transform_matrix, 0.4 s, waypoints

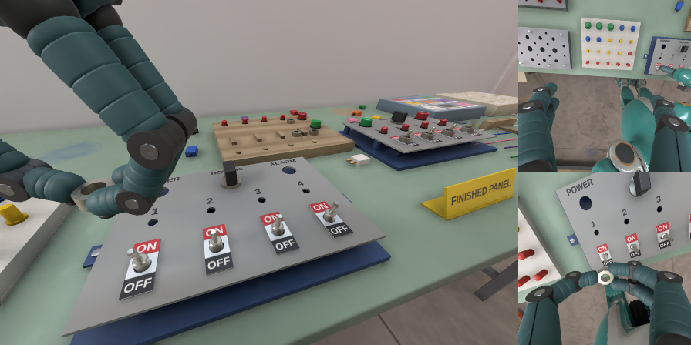R 305 40 107, 1 0 -100, -30 -96 0, 12, tips 0 -16 130, 12 13 130, -12 14 131. L 306 315 391, 0 0 -100, 0 -100 0, 126, tips 0 75 145, 12 -74 147, -12 -74 147. Base. Head -18 33. Camera 192 -27 183, 80 -26 -55, -30 -95 0
right matrix: 0.955 -0.296 0.006 0.305 -0.296 -0.955 -0.001 0.040 0.006 -0.001 -1.000 0.107; gripper: 0.012; thumb: 0.000 -0.016 0.130; index: 0.012 0.013 0.130; middle: -0.012 0.014 0.131
left matrix: 1.000 -0.001 0.004 0.306 -0.001 -1.000 0.001 0.315 0.004 -0.001 -1.000 0.391; gripper: 0.126; thumb: 0.000 0.075 0.145; index: 0.012 -0.074 0.147; middle: -0.012 -0.074 0.147
base: 0.000 0.000 0.000
head: -0.309 0.577

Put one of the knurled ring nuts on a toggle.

right matrix: 0.983 -0.182 0.007 0.299 -0.182 -0.983 -0.002 0.042 0.007 0.000 -1.000 0.069; gripper: 0.000; thumb: 0.000 -0.014 0.129; index: 0.012 0.011 0.129; middle: -0.012 0.010 0.128
head: -0.309 0.574
